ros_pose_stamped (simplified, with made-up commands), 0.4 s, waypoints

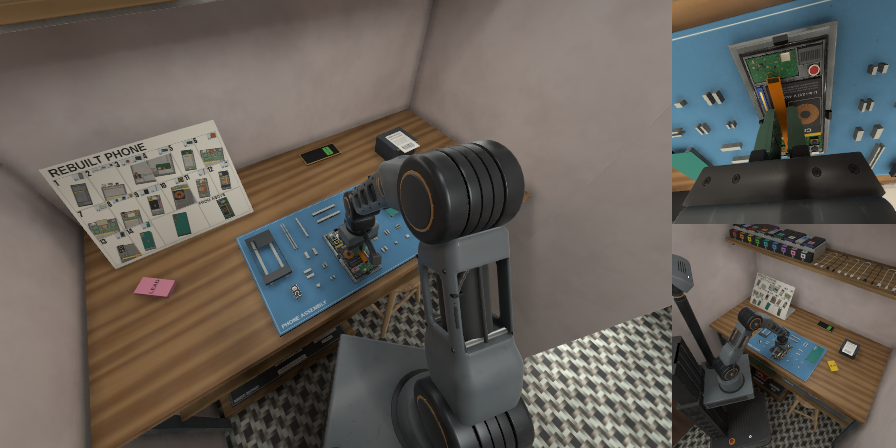R 430 189 45, 0 0 -100, -65 76 0, 11. Base. Head 10 53. Camera 13 179 696, 60 10 -80, 17 -99 0
pose: {position: {x: 0.4297, y: 0.1887, z: 0.0448}, orientation: {x: -0.347, y: 0.938, z: 0.000, w: 0.000}}
gripper: {position: 0.0112}
base: {forward: 0.0000, left: 0.0000, turn_left: 0.000}
head: {pan: 0.168, tilt: 0.920}

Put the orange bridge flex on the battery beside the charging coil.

pose: {position: {x: 0.4297, y: 0.1887, z: 0.0388}, orientation: {x: -0.348, y: 0.937, z: 0.000, w: -0.001}}
gripper: {position: 0.0092}
base: {forward: 0.0000, left: 0.0000, turn_left: 0.001}
head: {pan: 0.163, tilt: 0.919}
